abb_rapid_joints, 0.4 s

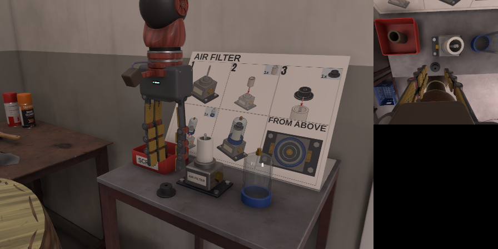R joints -19 -1 39 111 0 30 -1, 424 136 80, 0 0 -100, 34 -94 0, 48. Torso joints 249. Camera 154 -320 305, 54 79 -29, 82 -57 0
MoveAbsJ [-19.0,-1.0,39.3,111.3,-0.3,30.1,-0.6], vmax, fine, tool0;
g_MoveTo 48.1;
Set_torso [249.2];

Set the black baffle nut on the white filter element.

MoveAbsJ [-19.2,0.4,41.0,111.3,0.2,27.0,-0.8], vmax, fine, tool0;
